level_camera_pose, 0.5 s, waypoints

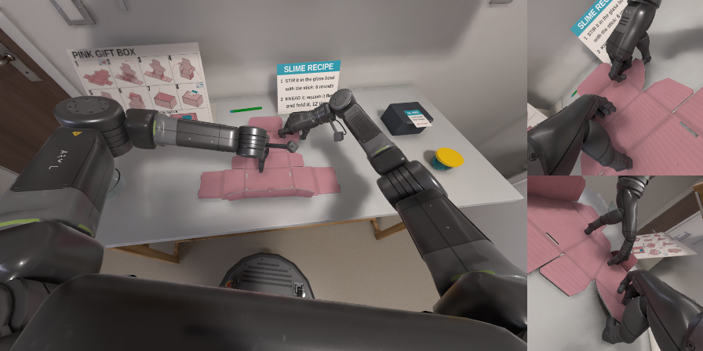R 101 516 495, -22 95 21, -97 -21 -9, 26, tips 17 19 107, 16 76 108, 6 44 74, -10 40 66, -21 39 59. L -6 511 396, 0 100 1, -11 1 -99, 88, tips 13 6 123, 21 -96 125, 4 -97 124, -12 -98 121, -28 -98 106. Base. Head 6 54. Camera 1326, -1 85 53, 100 1 0
R525629374478595521403479491026t500500500i500500500m500500500r500500500l500500500 L499628349500600501489501401088t500500500i500500500m500500500r500500500l500500500 B500500500 E500500

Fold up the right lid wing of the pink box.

R515619374464587534407468483026t500501500l500501499 L498632348500600500489500401084t502495501i501499500m500500501 B500500501
